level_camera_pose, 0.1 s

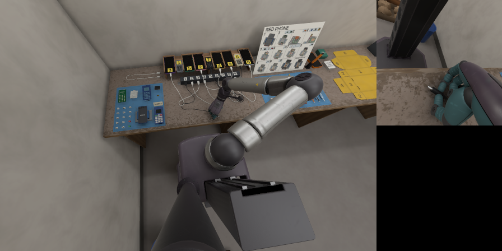R 188 800 385, 0 100 0, -52 0 -86, 0, tips 18 35 105, 19 55 106, 7 44 65, -10 41 57, -22 41 52. Base. Camera 794, 0 93 36, 100 0 0
R547700346500600500448500414000t500500500i500500500m500500500r500500500l500500500 B500500500

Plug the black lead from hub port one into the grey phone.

R547697347500600499451499413000t501506497i501493497m500500499l500500499
